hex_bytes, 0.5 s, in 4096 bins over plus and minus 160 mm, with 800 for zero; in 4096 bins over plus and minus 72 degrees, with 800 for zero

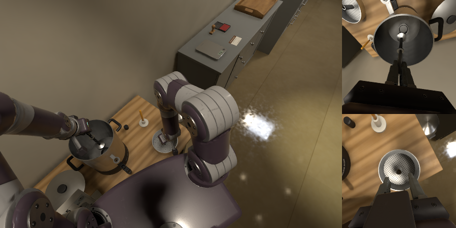R -27 851 353, -14 96 26, 86 -2 52, 51. L -354 608 285, -14 92 36, -93 0 -37, 11. Base. Camera 977, 0 86 52, 100 0 0

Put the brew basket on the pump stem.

7FB7DF8C78017F97F175B944838B378007F97EDEF9800800800
